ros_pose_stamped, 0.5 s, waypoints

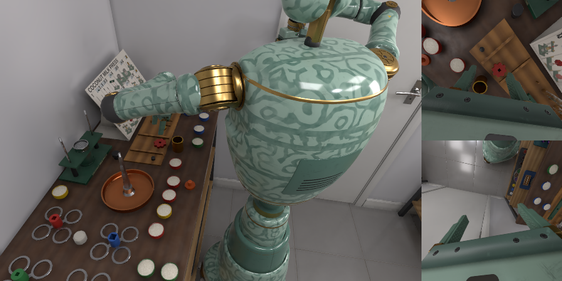R 404 -197 401, 0 0 -100, 0 100 0, 110. L 388 370 149, -5 22 -97, 98 21 0, 66. Base. Camera -535 432 892, 71 -23 -67, -28 -96 4
right_pose: {position: {x: 0.4038, y: -0.1973, z: 0.4013}, orientation: {x: 0.000, y: -1.000, z: 0.000, w: 0.001}}
right_gripper: {position: 0.1100}
left_pose: {position: {x: 0.3876, y: 0.3696, z: 0.1486}, orientation: {x: -0.624, y: -0.773, z: -0.070, w: 0.091}}
left_gripper: {position: 0.0664}
base: {forward: 0.0000, left: 0.0000, turn_left: 0.000}

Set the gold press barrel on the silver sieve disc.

right_pose: {position: {x: 0.4037, y: -0.1973, z: 0.4014}, orientation: {x: 0.000, y: -1.000, z: 0.000, w: 0.000}}
left_pose: {position: {x: 0.3838, y: 0.2871, z: 0.1038}, orientation: {x: -0.619, y: -0.775, z: -0.081, w: 0.101}}
